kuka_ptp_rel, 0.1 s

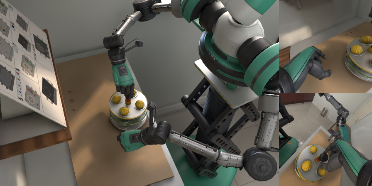R joints 44 55 -46 113 92 -74 -41, 395 -134 192, 0 -1 -100, 8 100 -1, 23, tips 15 20 124, 15 73 126, 6 44 68, -9 39 60, -21 39 55. L joints 34 38 -50 105 48 -54 39, 469 29 112, -13 -40 -91, -95 31 0, 28, tips 15 -17 124, 15 -76 125, 6 -44 74, -10 -40 66, -21 -39 59. Torso joints 376. Base. Camera 718 609 1152, -29 -57 -77, -89 45 0

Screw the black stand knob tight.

R: PTP_REL {A1 2.77, A2 -3.78, A3 -1.61, A4 -4.56, A5 2.08, A6 -7.11, A7 -9.96}
R: GRIP(23.7)
R: SET_middle({middle_x 0.0, middle_y 0.0, middle_z 1.7})
R: SET_little({little_x -0.2, little_y 0.0, little_z 3.0})
L: GRIP(27.3)
